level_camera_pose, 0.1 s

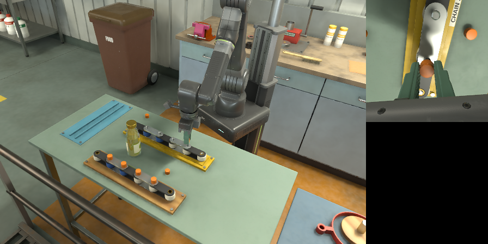R 40 738 855, 0 100 1, 29 -1 96, 19. Base. Camera 1689, 2 61 80, 100 -3 0
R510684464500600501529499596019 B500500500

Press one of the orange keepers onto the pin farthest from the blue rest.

R510684464500600501529499596000
